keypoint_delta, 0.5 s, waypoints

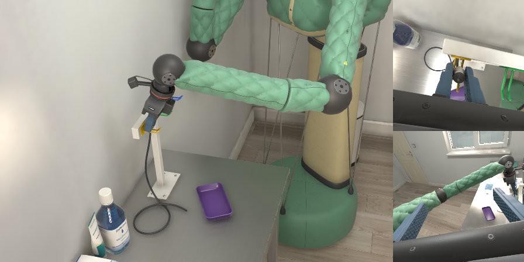R 89 474 1749, 16 29 -94, -99 -2 -17, 110. L -196 859 1292, -36 92 13, 33 0 95, 19. Camera 1179, -4 57 82, 100 7 0

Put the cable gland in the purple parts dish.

R501500500499500500499500500 L548476484495499482507499516
